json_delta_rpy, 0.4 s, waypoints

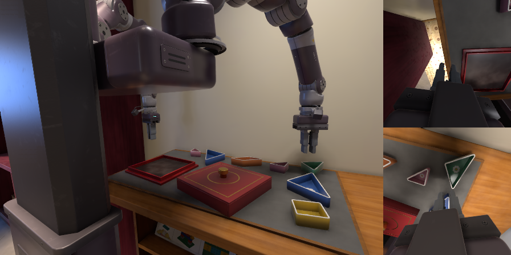R 479 -397 109, -1 0 -100, 40 -92 0, 16. L 394 284 119, 0 0 -100, -32 -95 0, 16. Base. Camera -289 -400 300, 83 53 -15, 54 -84 -4

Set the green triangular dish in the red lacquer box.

{"right": {"position": {"x": 37.8, "y": 8.4, "z": -37.9}, "rotation": {"roll": -0.1, "pitch": -0.6, "yaw": 5.9}}, "left": {"position": {"x": 0.1, "y": 0.5, "z": -1.7}, "rotation": {"roll": 0.2, "pitch": -0.2, "yaw": -0.2}}, "base": {"forward": -0.1, "left": -0.1, "turn_left": 0.0}}
